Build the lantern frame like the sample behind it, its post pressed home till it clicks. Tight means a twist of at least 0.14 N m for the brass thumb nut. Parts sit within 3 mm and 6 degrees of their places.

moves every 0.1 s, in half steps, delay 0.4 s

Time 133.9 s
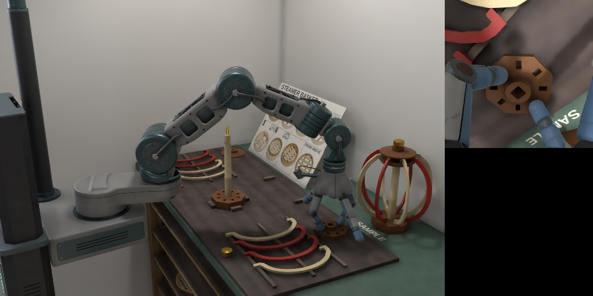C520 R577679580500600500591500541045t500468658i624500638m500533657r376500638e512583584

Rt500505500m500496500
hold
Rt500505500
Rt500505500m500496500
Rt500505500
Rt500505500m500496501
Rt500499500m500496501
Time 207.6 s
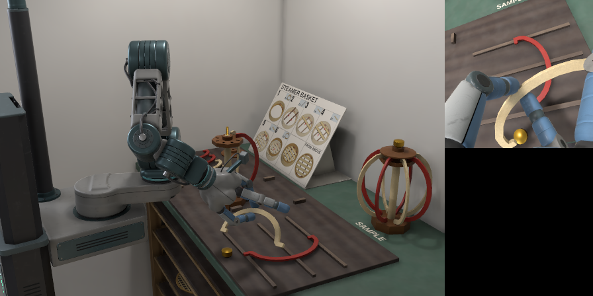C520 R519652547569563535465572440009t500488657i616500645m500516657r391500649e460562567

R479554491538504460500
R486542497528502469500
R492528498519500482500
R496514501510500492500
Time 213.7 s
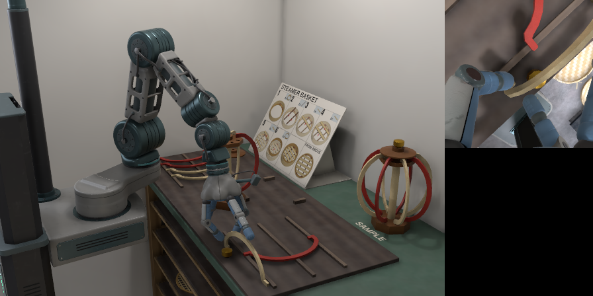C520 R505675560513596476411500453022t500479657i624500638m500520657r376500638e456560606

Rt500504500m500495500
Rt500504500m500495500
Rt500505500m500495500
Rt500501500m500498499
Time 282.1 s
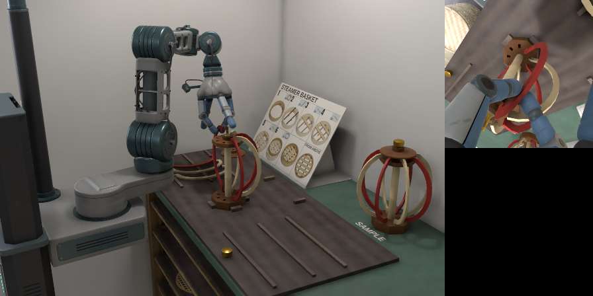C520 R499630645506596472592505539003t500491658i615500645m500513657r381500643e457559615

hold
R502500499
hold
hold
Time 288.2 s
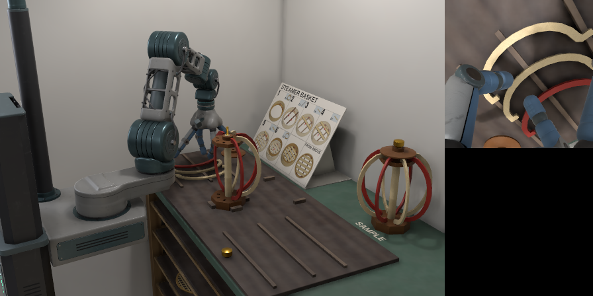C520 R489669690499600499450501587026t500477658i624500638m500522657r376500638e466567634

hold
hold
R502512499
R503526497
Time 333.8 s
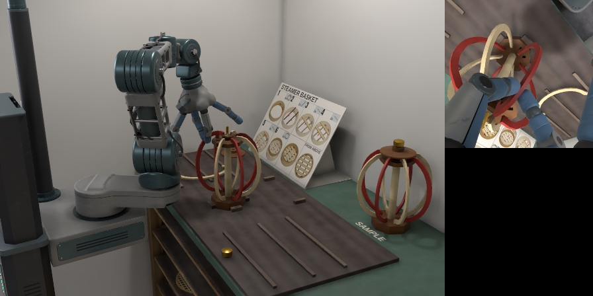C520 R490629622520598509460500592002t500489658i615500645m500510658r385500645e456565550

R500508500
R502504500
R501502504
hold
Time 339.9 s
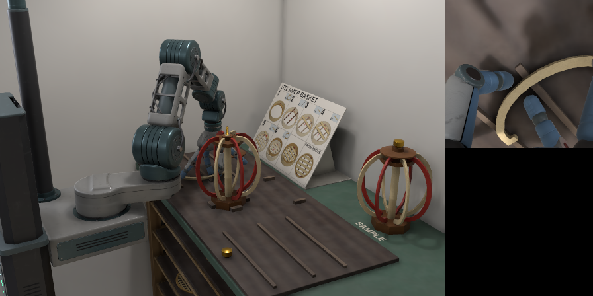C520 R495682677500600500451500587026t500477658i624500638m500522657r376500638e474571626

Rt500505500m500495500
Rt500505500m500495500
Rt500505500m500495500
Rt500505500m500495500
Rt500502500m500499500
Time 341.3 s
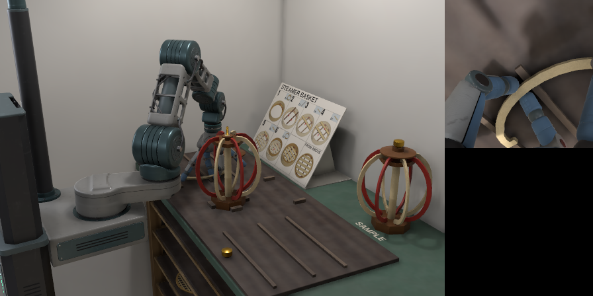C520 R495682677500600500451500587009t500487658i619500642m500515657r381500643e474571626

R500442500r499500499
R494432501499494498500i499500501r497500498
R481430502496484493500r496500497
R462434503488466483500
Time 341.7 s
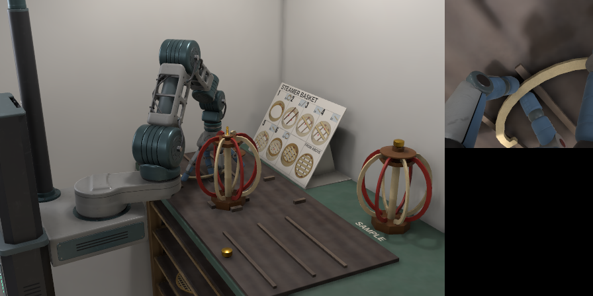C520 R495680677500600500451500587009t500487658i611500648m500515658r388500648e473569624

R440438502480448473500i501500499
R419444504475432465500
R408448505470420460500
R411456504473422457500i499500500
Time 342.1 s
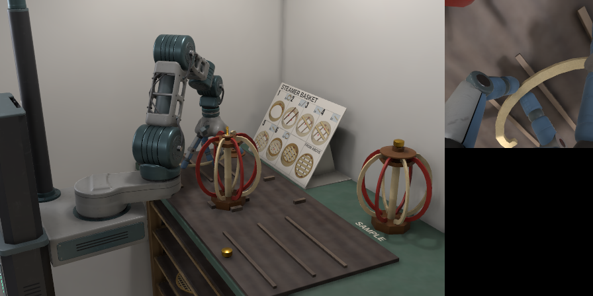C520 R493665677504600498444504583009t500487658i610500649m500515658r385500646e467565620

R419468504481430457500
R440480500490444463500
R461490501499460471500
R475498502501474478500
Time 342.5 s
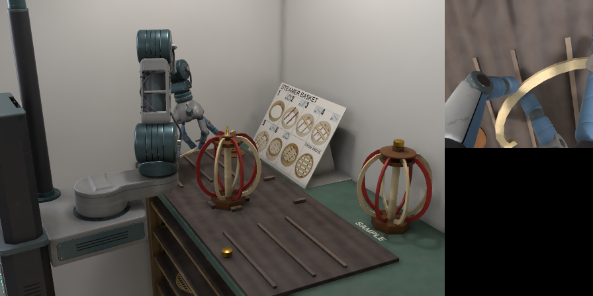C520 R477653678532594490416533542009t500487658i611500648m500515658r384500645e451562623

R479500501502480482500
R475506500502478476500
R466512498503472462500
R457520498504468449500
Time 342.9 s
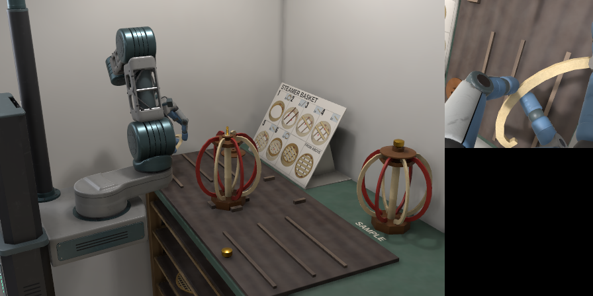C520 R466649679556583502417556509009t500487658i609500649m500515658r384500645e442561623

R460528497503472445500e379548544
R468538495501480443500
R473548494502488441500
R474554496502492441500
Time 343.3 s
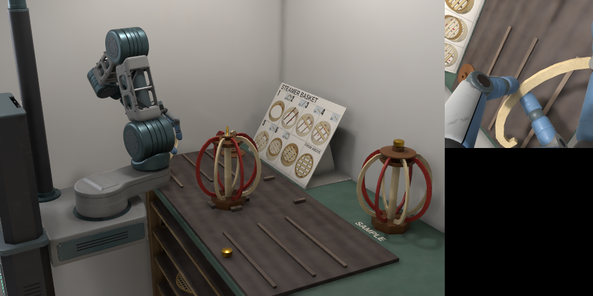C520 R460651680572568515432573496009t500487658i609500649m500515658r384500645e429564628

R477558493501496443500
R485550492501498453500e375636534
R489536495501498467500e408602526
R495520497500500482500e445558514
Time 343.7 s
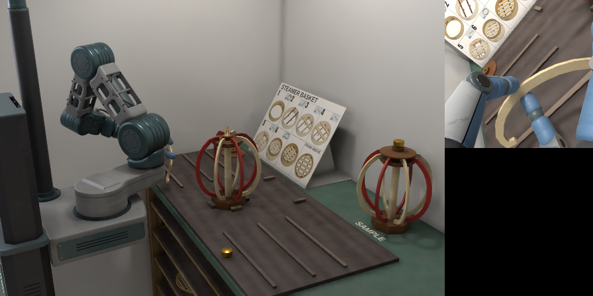C520 R454657679589537526465593490009t500487658i609500649m500515658r384500645e405577636

hold
hold
R500500500
R500500500500500500500
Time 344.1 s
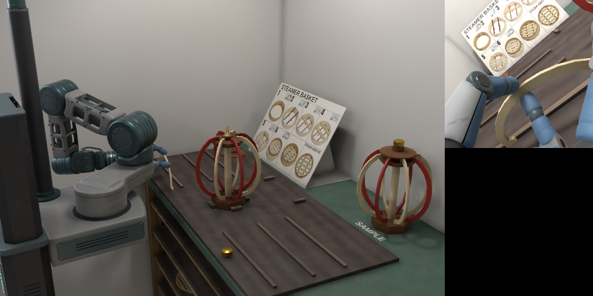C520 R450666679596504529499600490009t500487658i609500649m500515658r384500645e378605644

hold
hold
R500504500496500501500
R500510502494500501500
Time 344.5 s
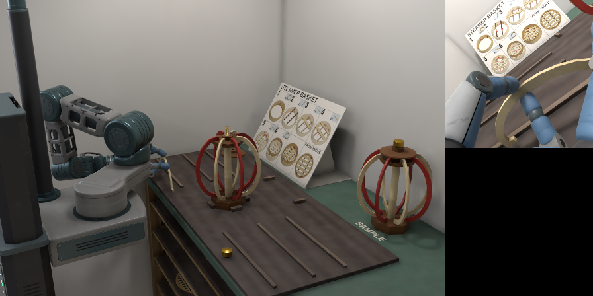C520 R450667678596501529502599490009t500487658i609500649m500515658r384500645e376608645

R500512502
R500510500t500502499m500494498
Rt500501499m500498499
Rt500499500m500501500
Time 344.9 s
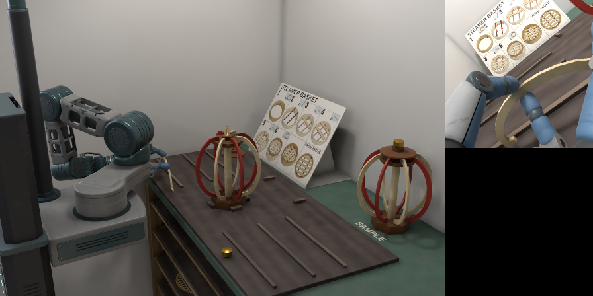C520 R450668678596502529502599488009t500487658i609500649m500515658r384500645e376608645

Rt500497500m500504500
Rt500495500m500505500
Rt500483499i507500495m500515499r496500497
Rt500486499i510500493m500512499r494500495
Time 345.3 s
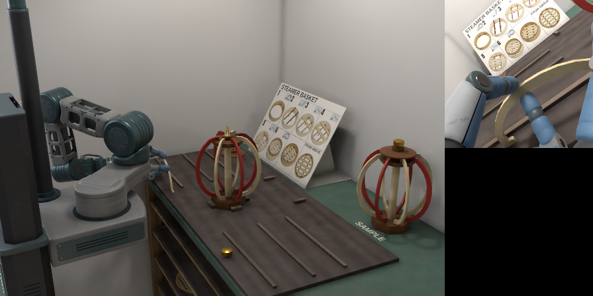C520 R450669678596502529502599487011t500486658i609500649m500516658r384500645e375609645

Rt500491500i509500493m500508500r494500495
Rt500498500i507500494r495500496
Ri506500495r497500497
R500500500500500502500i503500498
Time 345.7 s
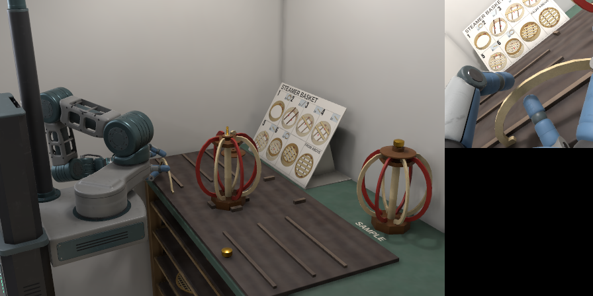C520 R450669678596502529502599487030t500475658i613500647m500525658r383500644e375609645

R498498500497500512500i502500499
R498494500495500523500i501500499r499500499
R499490498492502541500i501500499
R496486499489502555500
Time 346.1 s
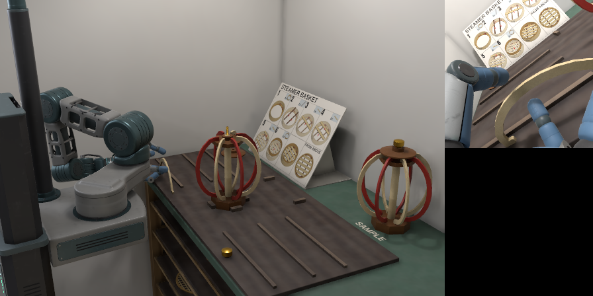C520 R450669678596502529501599487040t500470657i623500639m500530658r377500639e375609645

R498486501485504562500
R501486506483508564500
R501488513482508561500
R503490515481508555500
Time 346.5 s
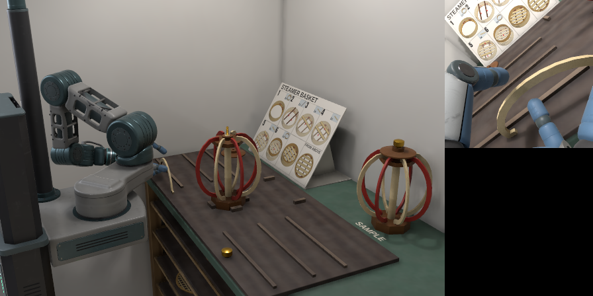C520 R449668678591530527474595482040t500470657i623500639m500530658r376500638e389587642

R504492511485506540500
R504494509490504526500
R501496513487506528500
R502496519481508537500
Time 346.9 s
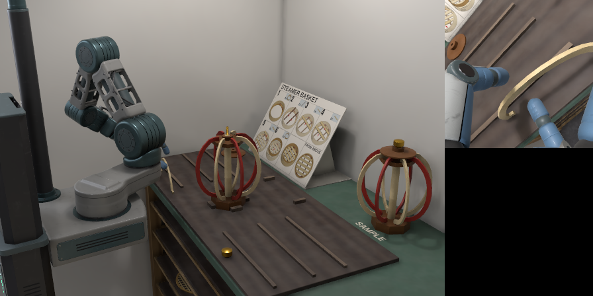C520 R449667679573566518439575475040t500470657i623500638m500530658r376500638e413570637

R503500530473510547500
R501504541468510556500
R497508555467510554500
R495514556469508546500
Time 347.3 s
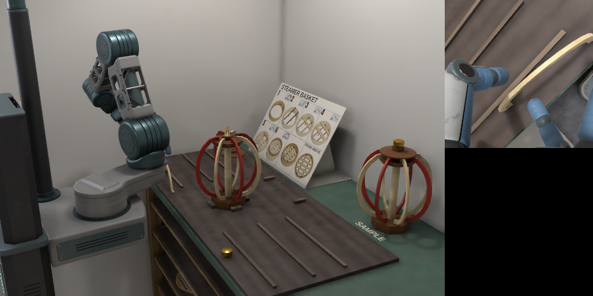C520 R449667682552585505419551470040t500470657i623500638m500530658r376500638e432564633

R494522542476506533500
R499526520485504519500
R501528502494502509500
R499526496
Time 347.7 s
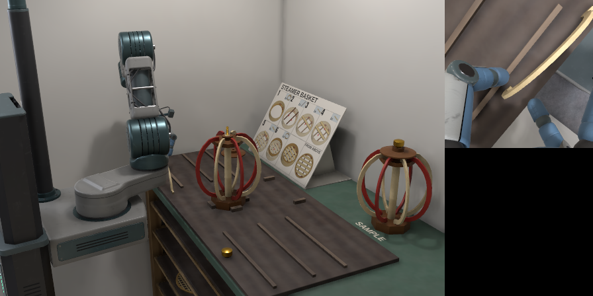C520 R448668692517597481405511469040t500470657i624500638m500530658r376500638e442568644

R499516496
hold
hold
R502500499
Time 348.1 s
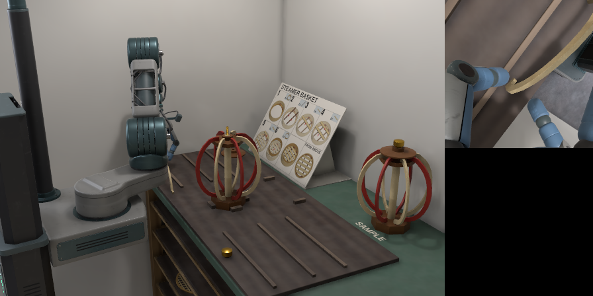C520 R447674694508596474404500470040t500470657i624500638m500530658r376500638e445572651

R502500499500502500500t500505500m500494499
hold
Rt500505500m500494500
Rt500505500m500496500
Rt500505500m500496500
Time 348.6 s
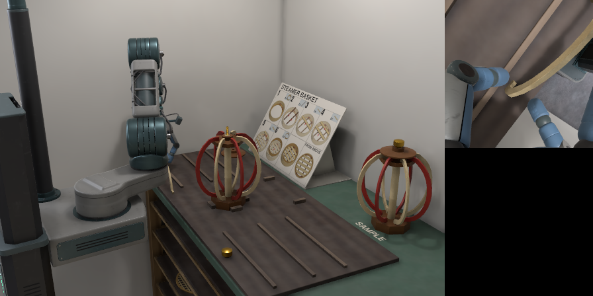C520 R448675694508596474404500471040t500470657i624500638m500530658r376500638e445572651

Rt500505500m500495500
Rt500505500m500495500
Rt500505500m500495500
Rt500505500m500495500
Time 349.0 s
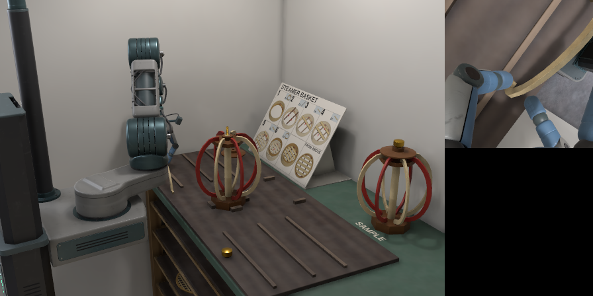C520 R448675694508596474404500471025t500478657i624500638m500522657r376500638e445572651

Rt500505500m500495500
Rt500505500m500495500
Rt500505500m500495500
Rt500505500m500495500
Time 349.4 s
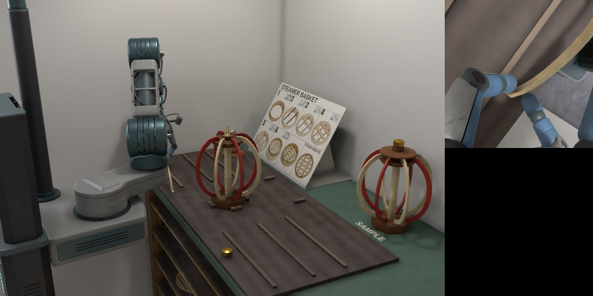C520 R448675694508596474404500471013t500484657i624500638m500516657r376500638e445572651

Rt500502500m500499500
Rt500503498i499500501m500495497r501500501
Rt500506496i494500505m500490494r504500504
Ri493500506r507500506
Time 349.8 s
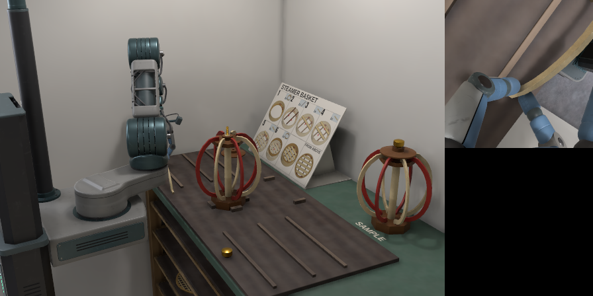C520 R448675694508596474404500471003t500490658i624500638m500512658r376500638e445572651

Rt500506497i493500505m500490495r507500506
Ri493500505r507500506
Ri493500505r507500505
Ri493500505r507500505
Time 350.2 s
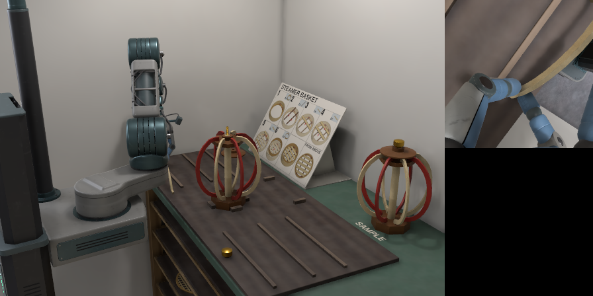C520 R448675694508596474404500471001t500491657i619500642m500511657r379500641e445572651

R500498498i493500505
R501488496504502501500i493500505r506500504
R503474495510502502500
R505448489519504505500i493500504r504500503
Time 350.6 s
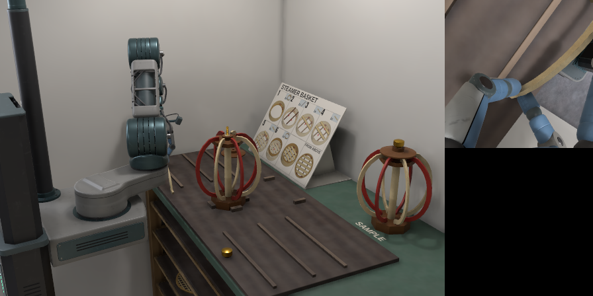C520 R448675694508596474404500471001t500490657i613500647m500511657r387500647e445572651

R508424485525508508500i493500504
R512412476527520506500i493500504r501500500
R516410467523536505500i493500504r498500498
R523412454518560502500
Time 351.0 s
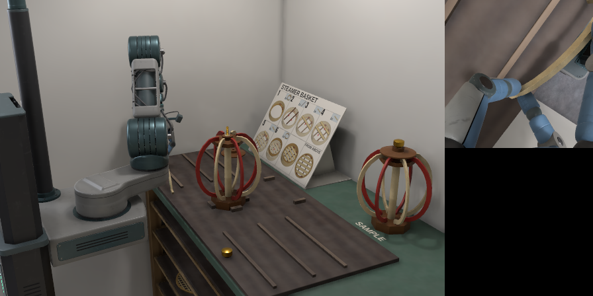C520 R448669693506598481404501473001t500490657i608500650m500511657r394500652e447568643

R530414443510580500500
R533420438504594501500e519488410
R535428436500602502500
R535436436498602500500
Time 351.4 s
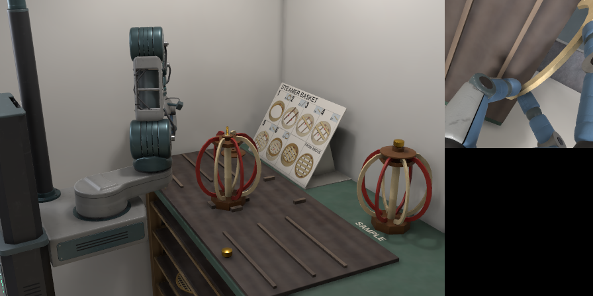C520 R450652688501600497400501493001t500490657i601500654m500511657r393500652e451561626

R533442440498598500500
R524452448498582500500
R522464458498564500500
R515478473496544499500
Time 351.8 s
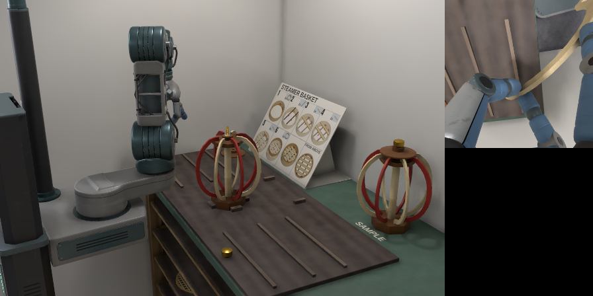C520 R458634673501600501425500566001t500490657i599500655m500511657r392500651e455558601

R510486484496528499500
R510488484498526500500
R514484477500532498500
R528478461499544498500
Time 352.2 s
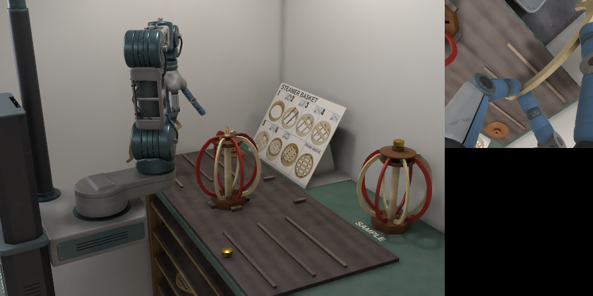C520 R462626664501600501462500593001t500490657i599500655m500511657r392500651e454559593

R540474450499554498500
R550476444500552498500
R554482443501542496500
R558488444499532496500
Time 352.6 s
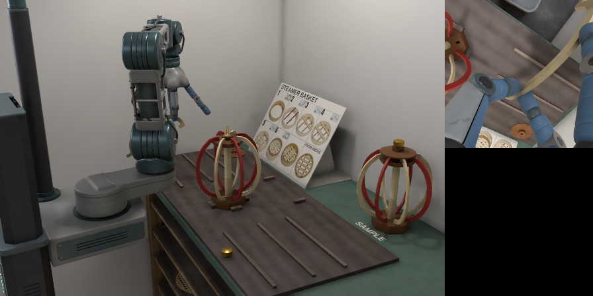C520 R465623659502600500484500599001t500490657i599500655m500511657r392500651e454560589

R562494445499524498500
R562496447499520498500
R558498452499518498500
R544504463499514498500
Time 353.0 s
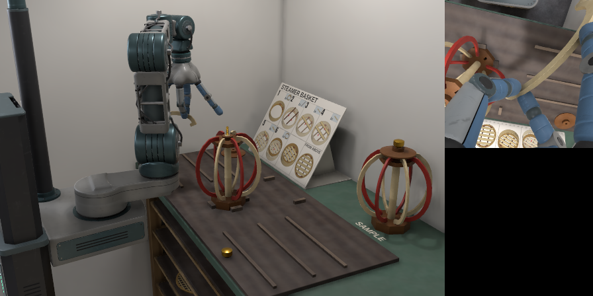C520 R477617646503600499522500598001t500490657i599500655m500511657r392500651e459559582

R531510474499508498500
R520514484499504498500
R515516489
R512518491
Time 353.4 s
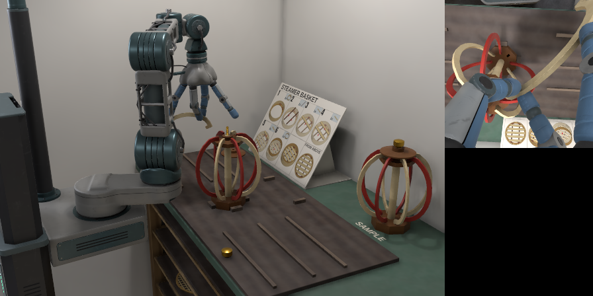C520 R489617636504600499535500594001t500490657i599500655m500511657r392500651e459558578

R508518492
R499516496
R491514502
R489510504
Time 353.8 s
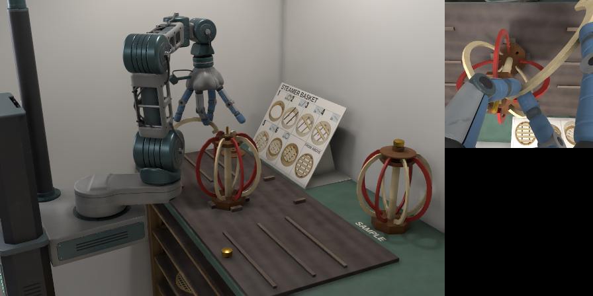C520 R492619633505600498536500593001t500490657i599500655m500511657r392500651e458559575

R487510503
R489510504
R491510504
R489512504
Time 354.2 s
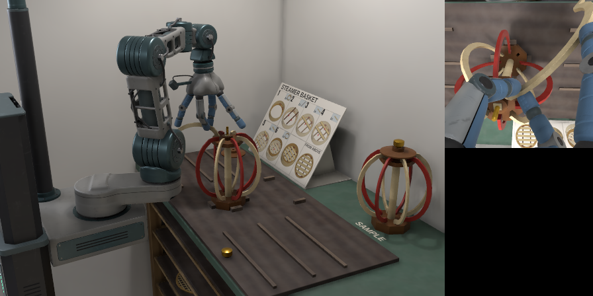C520 R492623632505600498536500593001t500490657i599500655m500511657r392500651e455560573

R489514504
hold
hold
R500500500
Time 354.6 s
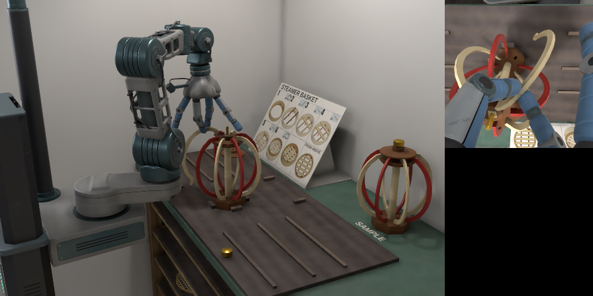C520 R489625633505600498536500593001t500490657i599500655m500511657r392500651e454561572

R500500500
Rt500505497m500491495r498500499
R500500500499500498500t500504498i501500499m500492496r497500498
R502500500499500496500i504500498m500494497r496500497
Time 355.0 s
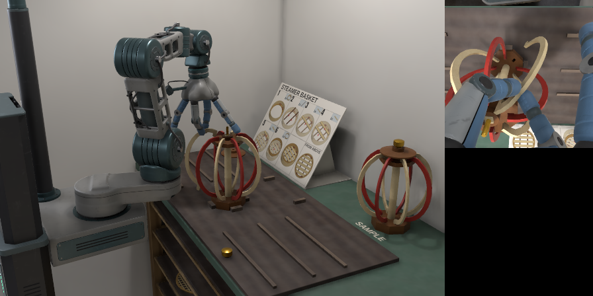C520 R488627634505600498536500593001t500490657i599500655m500511657r392500651e453561571

R501500504498500491500t500503499i507500496r495500497
R501502504495500486500i508500495m500495498r495500497
R501504506493500484500t500503499i508500495r496500497
R501504506492500482500i506500496r496500497
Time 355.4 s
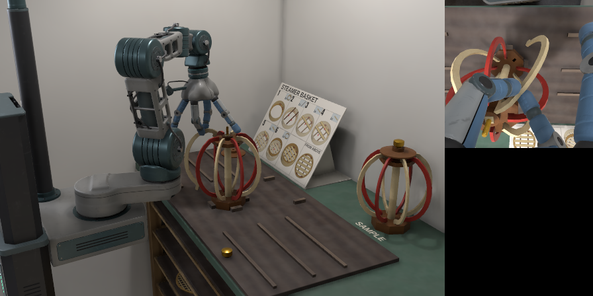C520 R488627634506600497536500593001t500490657i599500655m500511657r390500650e454561572

R501504504492500480500i505500497m500495498
R501504504492500480500i504500497r497500498
R501504504492502482500i504500498
R501502504493502486500i503500498r498500498
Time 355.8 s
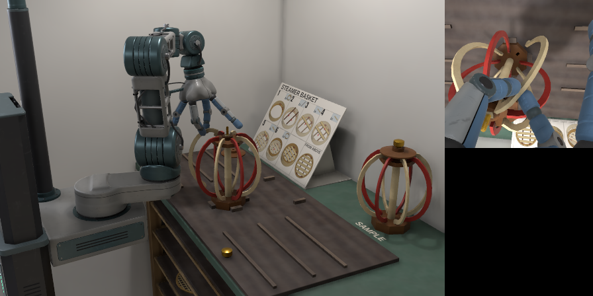C520 R489627635515599494537500593002t500490658i608500650m500511658r385500646e457560574

R501502504496500491500t500502499
R501502502497500493500i501500499
hold
R500500500i501500499m500496498
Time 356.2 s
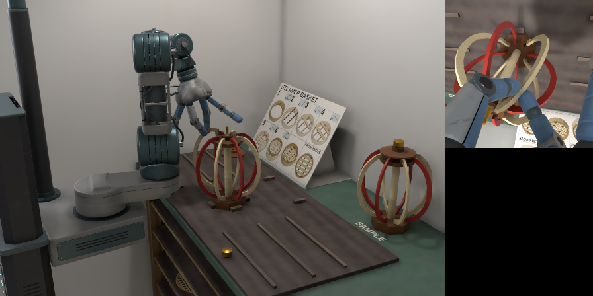C520 R490628635529595489537500593002t500490658i613500647m500511658r382500644e460559580

hold
hold
hold
hold
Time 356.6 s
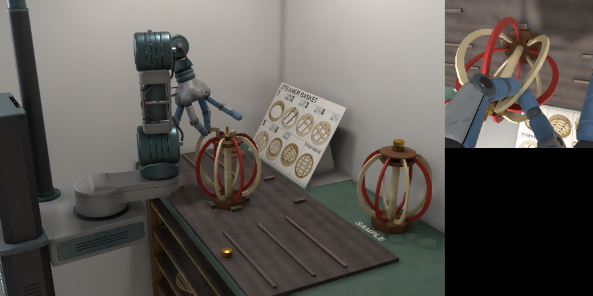C520 R490628636533594487537500593002t500490658i615500646m500511658r381500643e460559583

R500502500499500498500
R500502498499498496500
R500502500499498496500
R500502498499500496500
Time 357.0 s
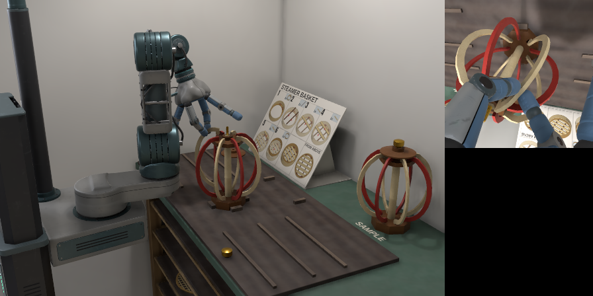C520 R490628636532594487537500593002t500490658i615500645m500511658r381500643e460559583

R500504498497500495500
hold
R500502500
hold
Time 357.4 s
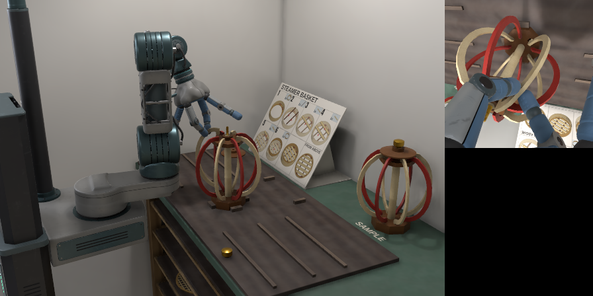C520 R490629635535593487537500593002t500490658i615500645m500511658r381500643e461559584

R500500500500500498500
hold
R500500500
hold
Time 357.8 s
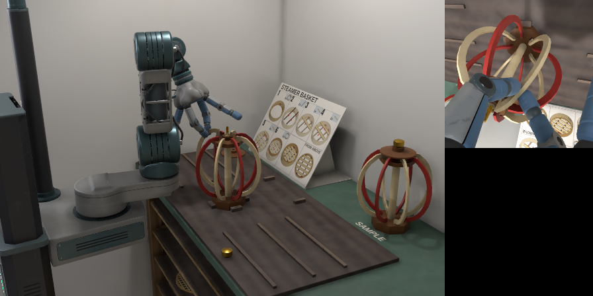C520 R490629635537592486536500593002t500490658i615500645m500511658r381500643e461559585

hold
hold
hold
R499500498
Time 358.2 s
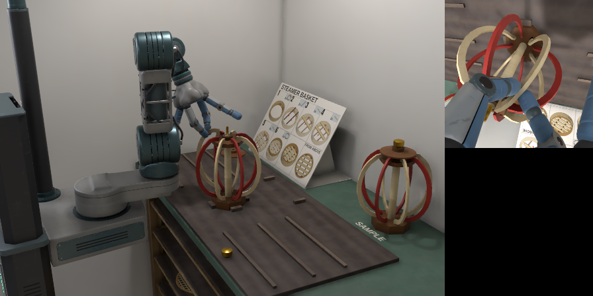C520 R490629635538592486536499593002t500490658i615500645m500511658r381500643e461559585

hold
R498502500
R500506500
R500510500
R500508500
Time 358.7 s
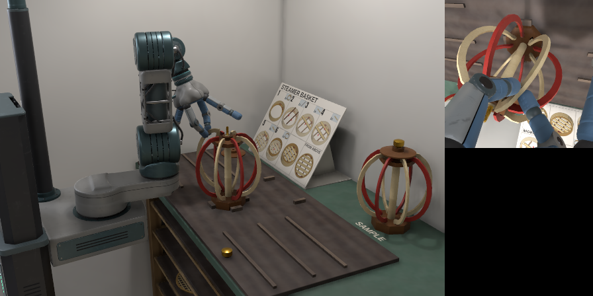C520 R490629635538592486536499593002t500490658i615500645m500511658r381500643e461559584

R500504502
R499502504
R500500502
hold
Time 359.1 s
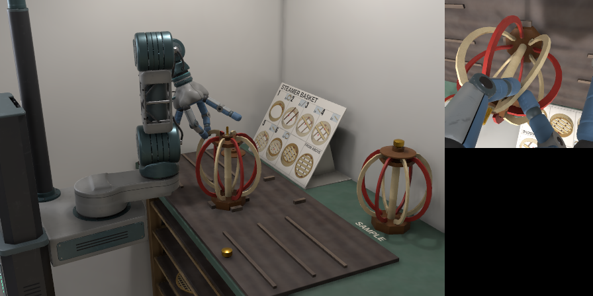C520 R490631635538592486536500593002t500490658i615500645m500511658r381500643e461559584

hold
R498506500
R498510500
hold
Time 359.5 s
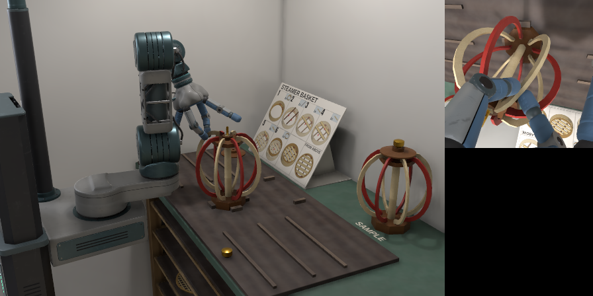C520 R490631636538592486536500593002t500490658i615500645m500511658r381500643e461559584

R500502500
hold
hold
R500504500
